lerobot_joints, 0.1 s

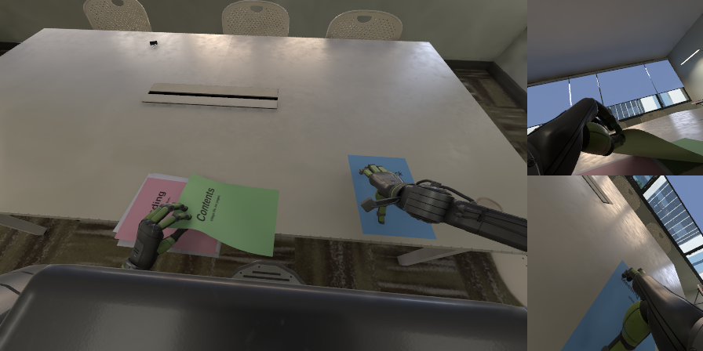R joints 52 78 -86 129 20 -55 66, 387 -307 774, 5 -13 -99, 99 13 3, 96, tips 15 -36 106, 21 129 107, 4 131 108, -13 131 104, -30 124 84. L joints -61 37 2 125 19 41 18, 248 217 843, 76 -51 -41, -49 -4 -87, 7, tips 18 -38 125, 21 -51 121, 4 -68 125, -12 -68 122, -28 -71 109. Torso joints 370. Base. Head 5 58. Camera 88 6 1325, 54 4 -84, 8 -100 0
{"right_j1.pos": 51.8, "right_j2.pos": 77.6, "right_j3.pos": -86.0, "right_j4.pos": 128.7, "right_j5.pos": 20.3, "right_j6.pos": -54.7, "right_j7.pos": 66.0, "right_grip.pos": 100, "right_thumb_x.pos": 15.1, "right_thumb_y.pos": -36.1, "right_thumb_z.pos": 106.4, "right_index_x.pos": 21.1, "right_index_y.pos": 129.4, "right_index_z.pos": 106.9, "right_middle_x.pos": 4.4, "right_middle_y.pos": 130.6, "right_middle_z.pos": 108.0, "right_ring_x.pos": -12.7, "right_ring_y.pos": 130.8, "right_ring_z.pos": 104.2, "right_little_x.pos": -30.4, "right_little_y.pos": 124.3, "right_little_z.pos": 84.3, "left_j1.pos": -61.5, "left_j2.pos": 36.7, "left_j3.pos": 1.6, "left_j4.pos": 124.8, "left_j5.pos": 19.0, "left_j6.pos": 41.2, "left_j7.pos": 18.5, "left_grip.pos": 7, "left_thumb_x.pos": 18.5, "left_thumb_y.pos": -37.6, "left_thumb_z.pos": 124.8, "left_index_x.pos": 21.1, "left_index_y.pos": -51.2, "left_index_z.pos": 120.9, "left_middle_x.pos": 4.1, "left_middle_y.pos": -68.0, "left_middle_z.pos": 124.9, "left_ring_x.pos": -12.5, "left_ring_y.pos": -68.4, "left_ring_z.pos": 122.0, "left_little_x.pos": -27.7, "left_little_y.pos": -70.9, "left_little_z.pos": 109.5, "t1.pos": 370.3, "forward.pos": 0.0, "left.pos": 0.0, "turn_left.pos": 0.0, "pan.pos": 4.6, "tilt.pos": 57.6}

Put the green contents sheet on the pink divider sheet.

{"right_j1.pos": 51.8, "right_j2.pos": 78.9, "right_j3.pos": -84.0, "right_j4.pos": 123.9, "right_j5.pos": 22.6, "right_j6.pos": -55.6, "right_j7.pos": 69.0, "right_grip.pos": 100, "right_thumb_x.pos": 15.7, "right_thumb_y.pos": -36.0, "right_thumb_z.pos": 105.9, "right_index_x.pos": 21.1, "right_index_y.pos": 128.9, "right_index_z.pos": 107.2, "right_middle_x.pos": 4.1, "right_middle_y.pos": 130.0, "right_middle_z.pos": 108.1, "right_ring_x.pos": -12.7, "right_ring_y.pos": 130.8, "right_ring_z.pos": 104.1, "right_little_x.pos": -30.5, "right_little_y.pos": 125.2, "right_little_z.pos": 83.0, "left_j1.pos": -61.4, "left_j2.pos": 36.3, "left_j3.pos": 1.5, "left_j4.pos": 124.6, "left_j5.pos": 18.9, "left_j6.pos": 41.4, "left_j7.pos": 18.2, "left_grip.pos": 0, "left_thumb_x.pos": 18.8, "left_thumb_y.pos": -40.4, "left_thumb_z.pos": 124.0, "left_index_x.pos": 20.4, "left_index_y.pos": -47.6, "left_index_z.pos": 119.1, "left_middle_x.pos": 4.0, "left_middle_y.pos": -67.8, "left_middle_z.pos": 124.8, "left_ring_x.pos": -12.5, "left_ring_y.pos": -68.4, "left_ring_z.pos": 122.0, "left_little_x.pos": -27.6, "left_little_y.pos": -70.8, "left_little_z.pos": 109.4, "t1.pos": 370.3, "forward.pos": 0.1, "left.pos": 0.0, "turn_left.pos": 0.0, "pan.pos": 4.5, "tilt.pos": 57.5}
